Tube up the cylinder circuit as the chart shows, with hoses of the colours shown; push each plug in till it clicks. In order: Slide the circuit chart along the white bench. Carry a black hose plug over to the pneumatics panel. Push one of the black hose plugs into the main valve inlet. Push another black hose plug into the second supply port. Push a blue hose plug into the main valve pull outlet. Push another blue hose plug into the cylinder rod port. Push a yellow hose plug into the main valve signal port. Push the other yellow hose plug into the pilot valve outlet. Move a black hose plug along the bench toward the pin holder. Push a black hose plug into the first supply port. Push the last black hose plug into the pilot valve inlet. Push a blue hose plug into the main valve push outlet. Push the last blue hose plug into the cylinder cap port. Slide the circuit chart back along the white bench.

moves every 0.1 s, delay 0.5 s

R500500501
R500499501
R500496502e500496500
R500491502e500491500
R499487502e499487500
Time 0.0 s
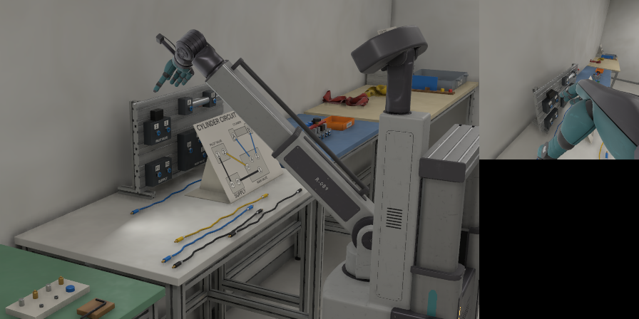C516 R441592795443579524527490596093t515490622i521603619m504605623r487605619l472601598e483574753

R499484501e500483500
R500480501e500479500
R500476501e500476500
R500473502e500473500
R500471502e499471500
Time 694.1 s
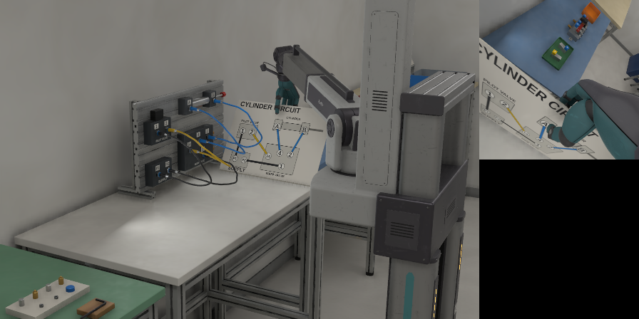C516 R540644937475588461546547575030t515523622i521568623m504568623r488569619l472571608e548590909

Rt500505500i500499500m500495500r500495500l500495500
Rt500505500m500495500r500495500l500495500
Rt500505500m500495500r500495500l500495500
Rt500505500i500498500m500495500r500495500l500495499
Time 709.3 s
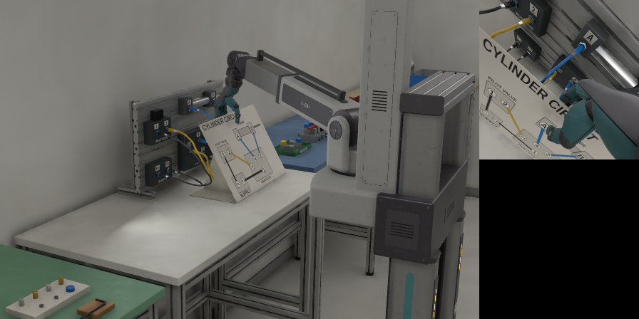C516 R492644892535592480415540534040t515520622i521575623m504575623r488575619l472583606e512591875

R491480505l500498500
R489473506
R492467502500502501500
R500462496500503502500
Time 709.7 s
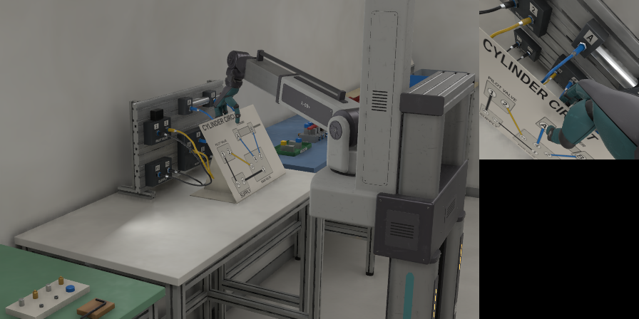C516 R492644892535592480415540534040t515520622i521575623m504575623r488575619l472580607e512591875

R507461490500504502500l501499500
R511462487501505502500l501498500
R512467487501505502500
R511471488500504501500
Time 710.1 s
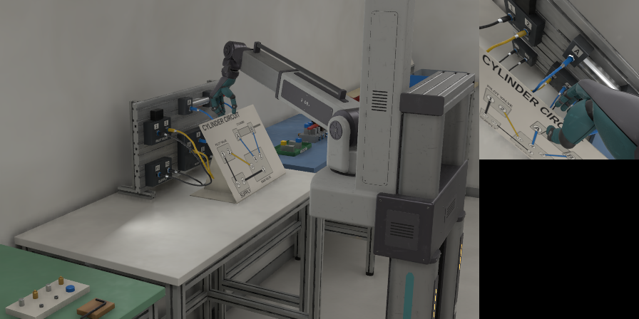C516 R488633894535592480415540534040t515520622i521575623m504576623r488575619l472577607e509584877

R509474489500503501500
R508477491500503501500
R506484493500503501500
hold
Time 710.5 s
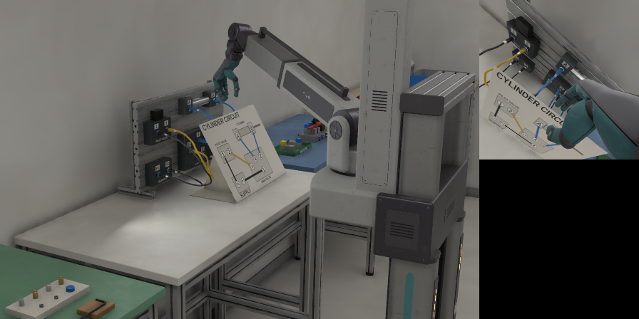C516 R491617889530593479416536541040t515520622i521575623m504576623r488575619l473576607e513569873

hold
hold
hold
hold
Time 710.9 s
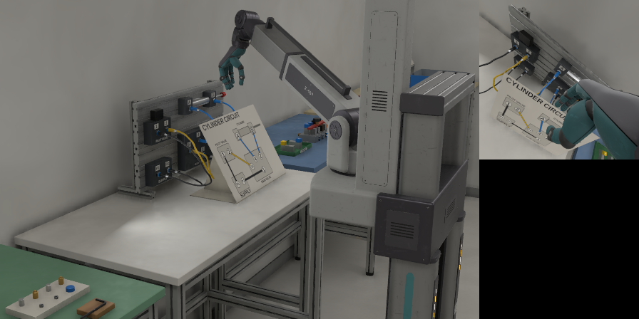C516 R496606885527594478418534545040t515520622i521575623m504576623r488575619l473575607e518560867

hold
hold
hold
hold
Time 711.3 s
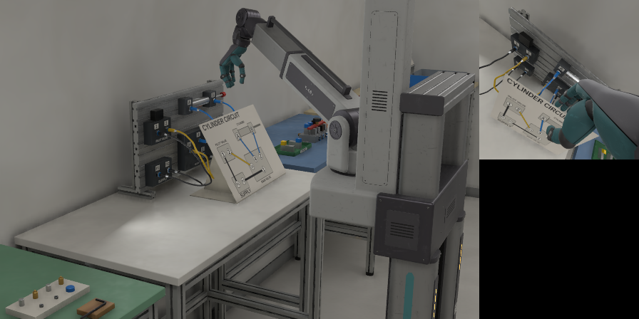C516 R496605884526594478418534546040t515520622i521575623m504576623r488575619l473575607e519558866

hold
hold
hold
hold
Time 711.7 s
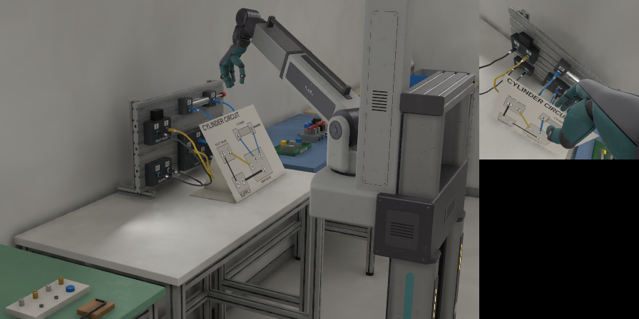C516 R496605884527594478418534546040t515520622i521575623m504576623r488575619l473575607e519558866

hold
hold
hold
hold
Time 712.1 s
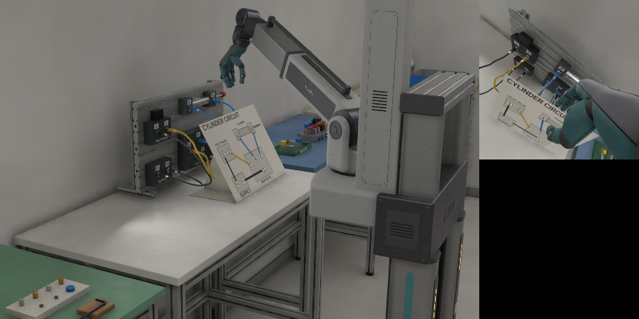C516 R496605884527594478418534546040t515520622i521575623m504576623r488575619l473575607e519558866

done
